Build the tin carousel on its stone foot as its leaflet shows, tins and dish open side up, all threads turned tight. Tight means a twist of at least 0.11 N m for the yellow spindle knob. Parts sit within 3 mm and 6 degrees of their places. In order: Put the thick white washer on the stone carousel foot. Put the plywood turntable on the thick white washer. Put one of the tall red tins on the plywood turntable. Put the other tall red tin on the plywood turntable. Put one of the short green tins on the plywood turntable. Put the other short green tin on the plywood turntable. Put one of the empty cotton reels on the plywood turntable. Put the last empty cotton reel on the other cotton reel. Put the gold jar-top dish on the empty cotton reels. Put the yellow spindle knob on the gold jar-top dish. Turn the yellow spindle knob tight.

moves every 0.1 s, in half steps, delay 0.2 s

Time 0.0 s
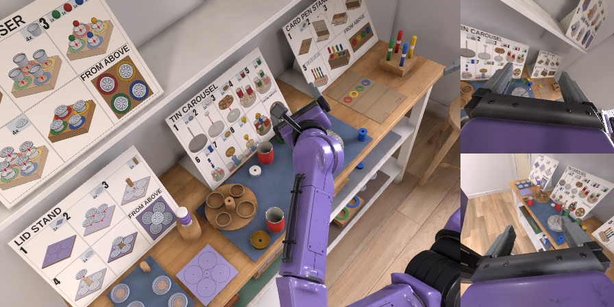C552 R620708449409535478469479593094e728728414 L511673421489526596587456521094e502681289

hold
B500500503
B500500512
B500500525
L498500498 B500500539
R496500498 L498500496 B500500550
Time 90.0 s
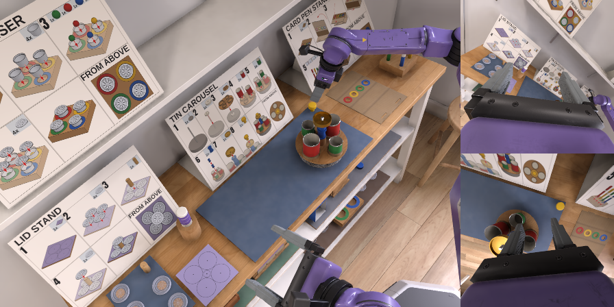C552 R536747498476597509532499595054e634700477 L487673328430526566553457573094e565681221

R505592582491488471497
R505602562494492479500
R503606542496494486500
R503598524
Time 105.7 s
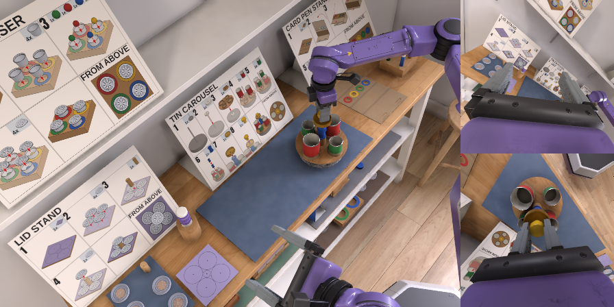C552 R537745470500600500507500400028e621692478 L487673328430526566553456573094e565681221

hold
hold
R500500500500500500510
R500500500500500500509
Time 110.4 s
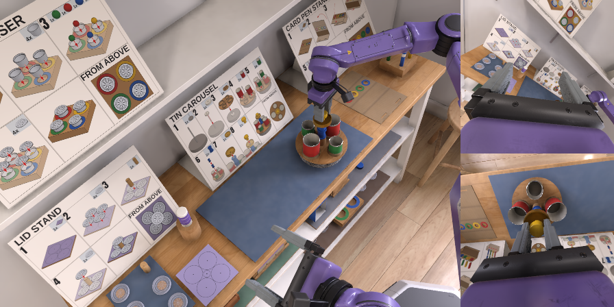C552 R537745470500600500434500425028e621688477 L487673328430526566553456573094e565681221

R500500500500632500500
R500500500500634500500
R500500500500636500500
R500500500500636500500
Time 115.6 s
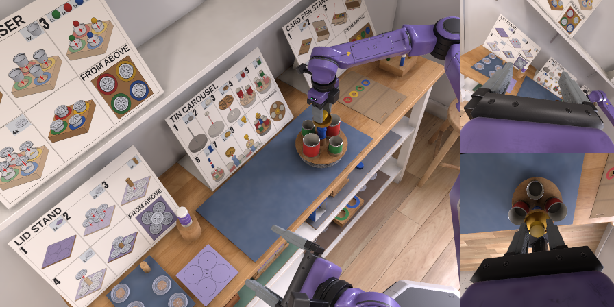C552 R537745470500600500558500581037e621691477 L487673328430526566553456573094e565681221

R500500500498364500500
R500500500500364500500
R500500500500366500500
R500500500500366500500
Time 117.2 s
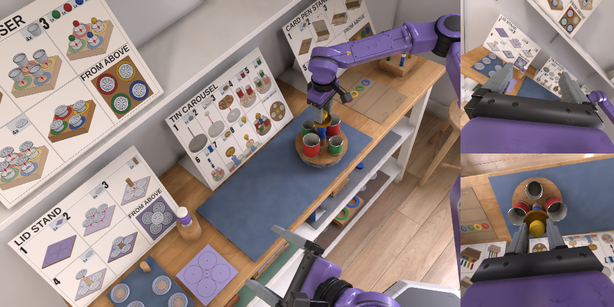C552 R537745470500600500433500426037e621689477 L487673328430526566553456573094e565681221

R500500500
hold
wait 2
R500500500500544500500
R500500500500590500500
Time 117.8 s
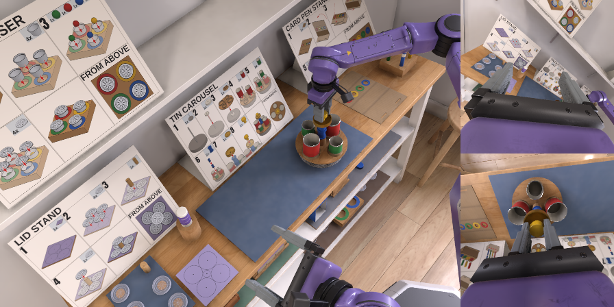C552 R537745470500600500434500425028e621689477 L487673328430526566553456573094e565681221

R500500500500624500500
R500500500500634500500
R500500500500634500500
R500500500500636500500
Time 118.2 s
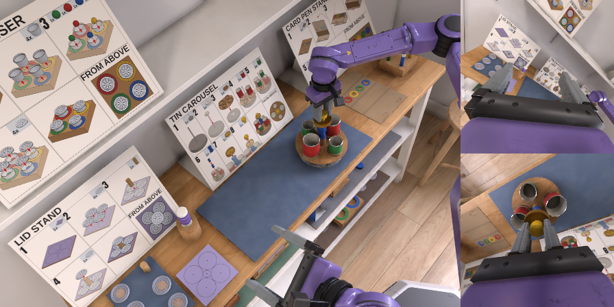C552 R537745470500600500409500458028e621689477 L487673328430526566553456573094e565681221

R500500500500634500500
R500500500500636500500
R500500500502636500500
R500500500502636500500
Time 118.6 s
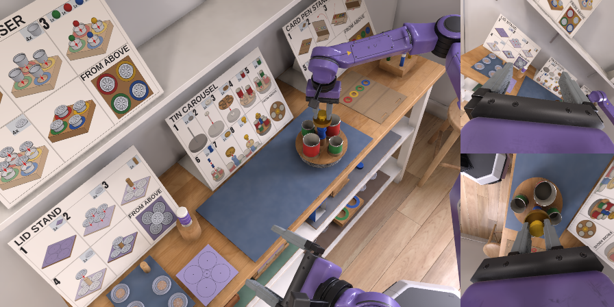C552 R537746470500600500407500537028e621689477 L487673328430526566553456573094e565681221

R500500500500634500500
R500500500500634500500
R500500500500634500500
R500500500502636500500
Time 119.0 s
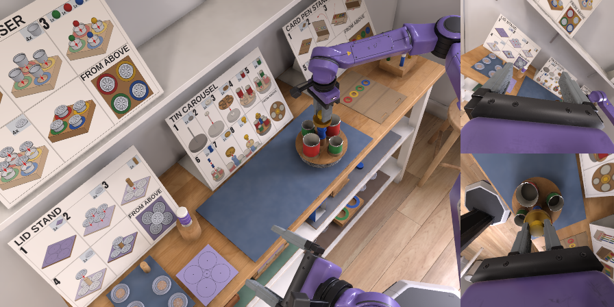C552 R537746470500600500463500593028e621690477 L487673328430526566553456573094e565681221

R500500500502636500500
R500500500500636500500
R500500500500636500500
R500500500502634500500
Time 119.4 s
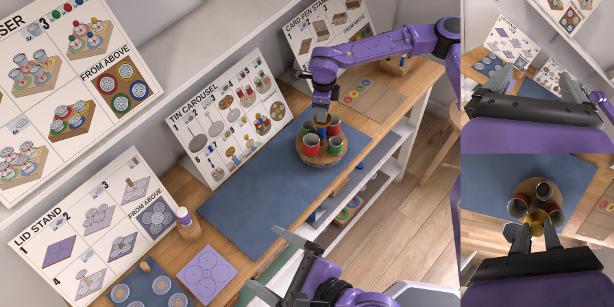C552 R537746470500600500542500591028e621691477 L487673328430526566553456573094e565681221

R500500500502634500500
R500500500500634500500
R500500500500636500500
R500500500500636500500
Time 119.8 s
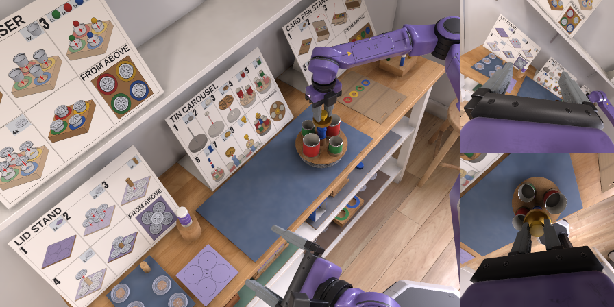C552 R537746470500600500595500532028e621691477 L487673328430526566553456573094e565681221

R500500500500636500500
R500500500500636500500
R500500500500636500500e498512502
R500500500500634500500
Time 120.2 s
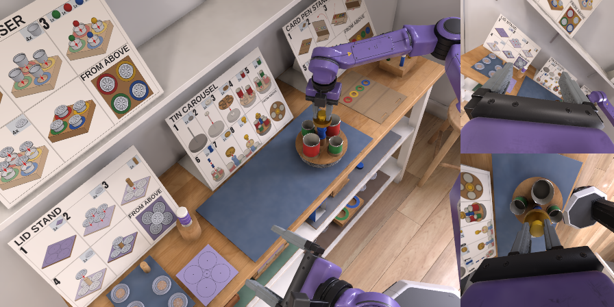C552 R537746470500600500588500452028e621691477 L487673328430526566553456573094e565681221

R500500500500634500500
R500500500500628500500
R500500500500590500500
R500500500500548500500
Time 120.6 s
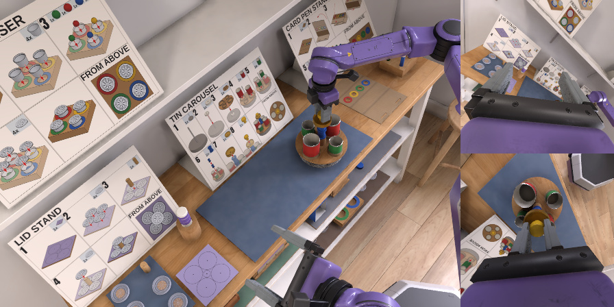C552 R537746470500600500526500403028e621693478 L487673328430526566553456573094e565681221

hold
hold
hold
R500500500500498500510
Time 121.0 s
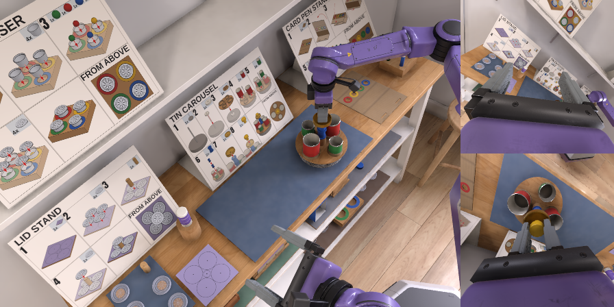C552 R537746470500600500486500401028e621693478 L487673328430526566553456573094e565681221

R500500500500498500509
hold
hold
R500498500500494500500
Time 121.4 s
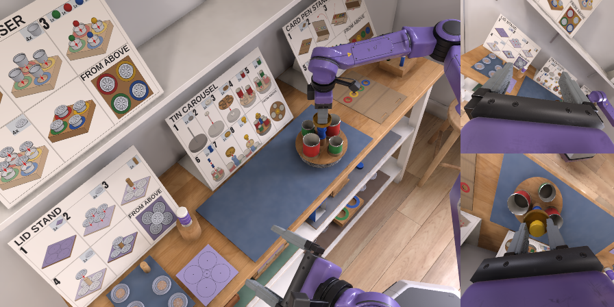C552 R537746470500600500486500401037e621693478 L487673328430526566553456573094e565681221

R500498500500456500500
R500500500500414500500
R500500500500380500500
R500500500500370500500
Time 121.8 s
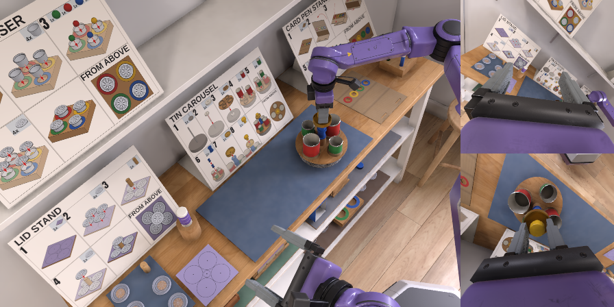C552 R537746470500600500500500400037e621693478 L487673328430526566553456573094e565681221

R500500500500366500500
R500500500500366500500
R500500500500366500500
R500500500500366500500
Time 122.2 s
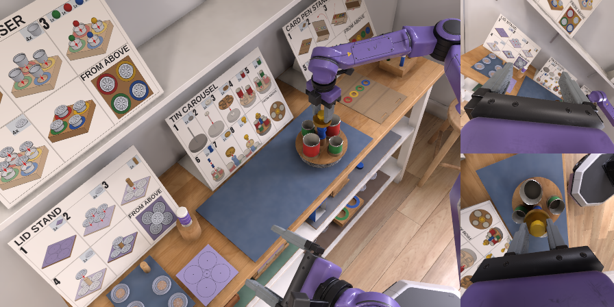C552 R537746470500600500570500429037e621693478 L487673328430526566553456573094e565681221

R500500500500366500500
R502500500500366500500
R500498500500368500500
R500500500500368500500
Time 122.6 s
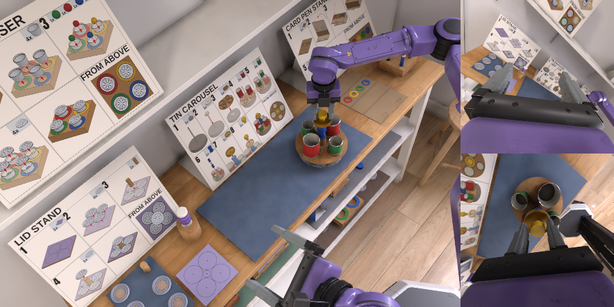C552 R537746470500600500600500501037e621692478 L487673328430526566553456573094e565681221

R500500500500366500500
R500500498500366500500
R502500498500366500500
R500498500500366500500
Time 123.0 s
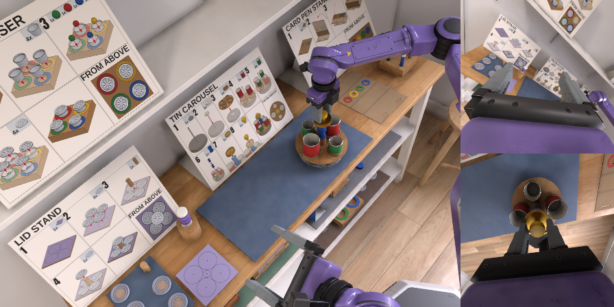C552 R537746470500600500569500573037e621691477 L487673328430526566553456573094e565681221

R500500500500366500500
R500500500500366500500
R500500500500366500500
R500500500500366500500
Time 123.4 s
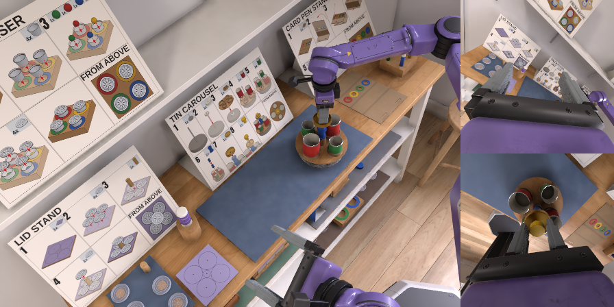C552 R537746470500600500495500600037e621690477 L487673328430526566553456573094e565681221

R500498500500368500500
R500500500500368500500
R500500500500366500500e500502500
R500500500500366498500
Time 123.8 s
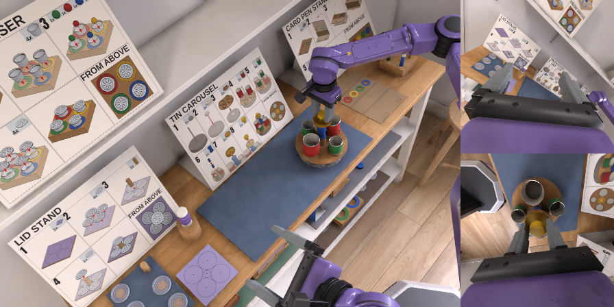C552 R537746470500600500425500566037e621690477 L487673328430526566553456573094e565681221

R500500500500366498500
R500500500500374498500
R500500500500412500500
R500500500500454500500
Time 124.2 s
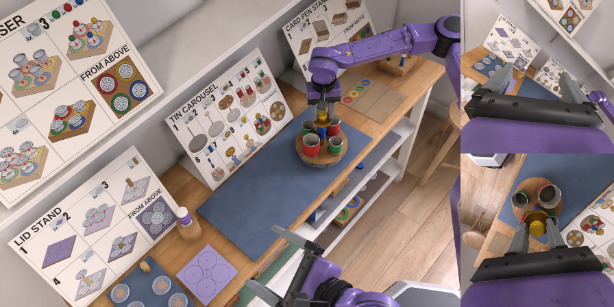C552 R537746470500600500400500491037e621689477 L487673328430526566553456573094e565681221

hold
R502500500500498500482
hold
hold
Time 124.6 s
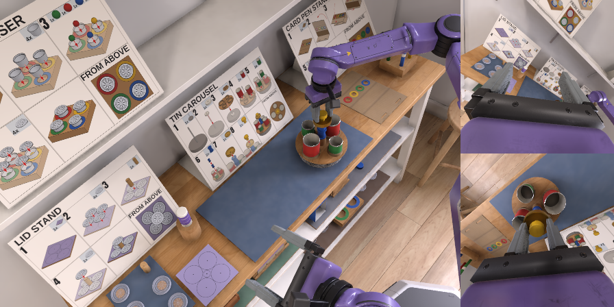C552 R537746470500600500407500462037e621689477 L487673328430526566553456573094e565681221

hold
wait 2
R500500500500544500500
R500500500500586500500
R500500500500620500500
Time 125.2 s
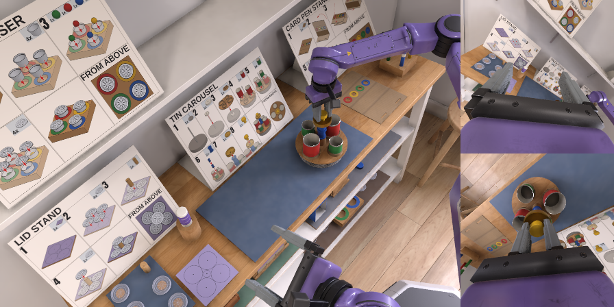C552 R537746470500600500407500463028e621689477 L487673328430526566553456573094e565681221

R500500500500628500500
R500500500500630500500
R500500500500630500500
R500500500500630500500
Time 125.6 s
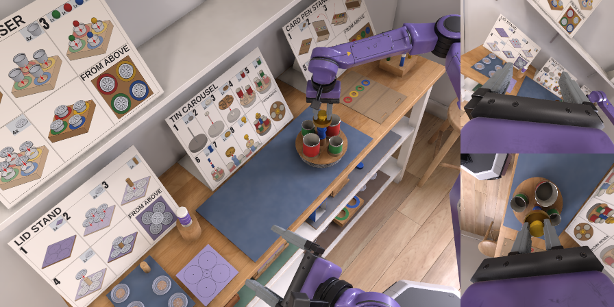C552 R537746470500600500405500531028e621689477 L487673328430526566553456573094e565681221

R500500500500630500500
R500500500500628500500
R500500500500628500500
R500500500502630500500
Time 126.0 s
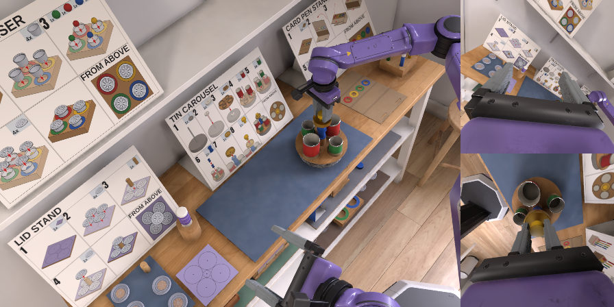C552 R537746470500600500454500589028e621690477 L487673328430526566553456573094e565681221

R500500500502630500500
R500500500502630500500
R500500500500630500500
R500500500500630500500
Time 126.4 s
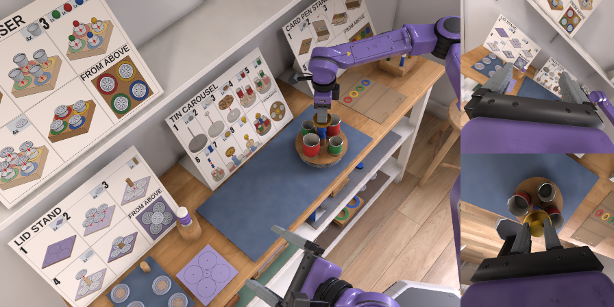C552 R537746470500600500530500595028e621690477 L487673328430526566553456573094e565681221

R500500500502630500500
R500500500502630500500
R500500500502622500500
R500500500500586500500
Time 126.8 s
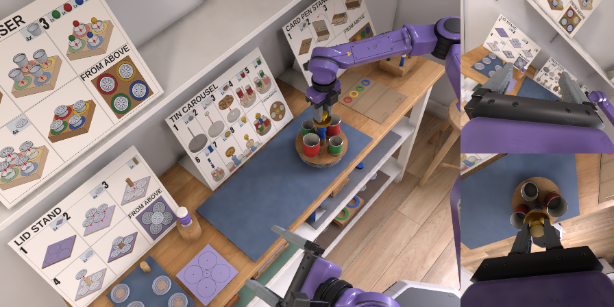C552 R537746470500600500588500547028e621691477 L487673328430526566553456573094e565681221

R500500500500544500500
hold
hold
hold
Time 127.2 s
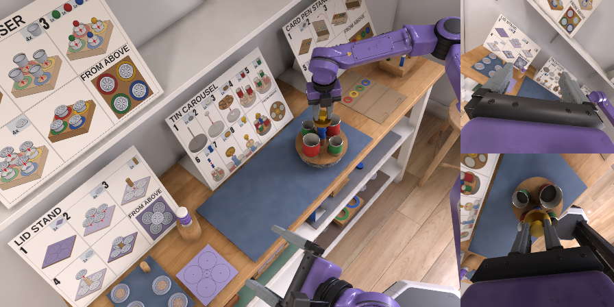C552 R537746470500600500600500501028e621691477 L487673328430526566553456573094e565681221

R500498500500528500500
R500500500500556500500
R500500500500578500500
R500500500500582500500
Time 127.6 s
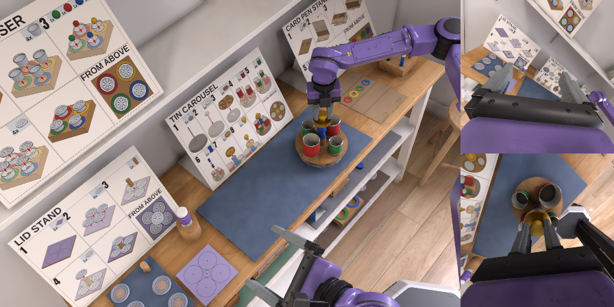C552 R537746470500600500600500493028e621691477 L487673328430526566553456573094e565681221

R500500500500582500500
R500500500500578500500
R500500500500554500500
R500498500500528500500
